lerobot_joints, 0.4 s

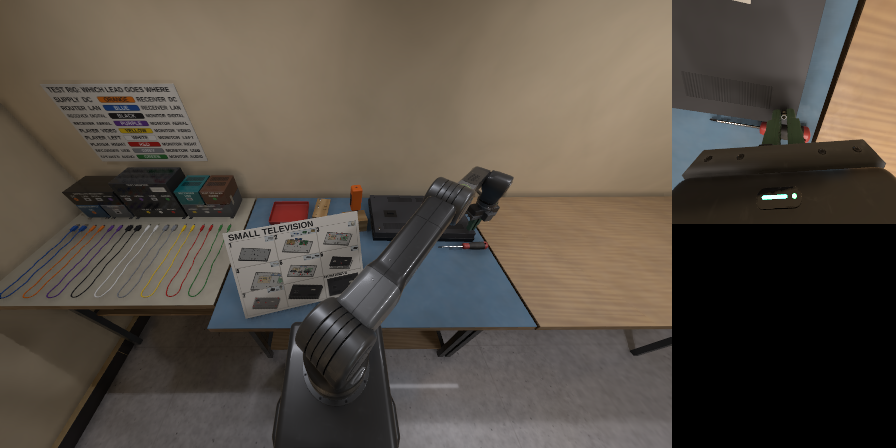R joints 43 84 13 0 83 -57, 581 -580 69, 1 0 -100, 24 -97 0, 8. Torso joints 513. Base. Head 0 45. Camera -88 -2 757, 71 0 -71, 0 -100 0
{"j1.pos": 43.3, "j2.pos": 84.2, "j3.pos": 12.7, "j4.pos": 0.1, "j5.pos": 82.7, "j6.pos": -57.3, "grip.pos": 7, "t1.pos": 512.9, "forward.pos": 0.0, "left.pos": 0.0, "turn_left.pos": 0.0, "pan.pos": 0.1, "tilt.pos": 45.0}

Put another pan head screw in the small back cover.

{"j1.pos": 43.2, "j2.pos": 83.4, "j3.pos": 13.1, "j4.pos": 0.2, "j5.pos": 83.2, "j6.pos": -57.3, "grip.pos": 0, "t1.pos": 512.4, "forward.pos": 0.0, "left.pos": -0.2, "turn_left.pos": 0.0, "pan.pos": 0.0, "tilt.pos": 45.0}
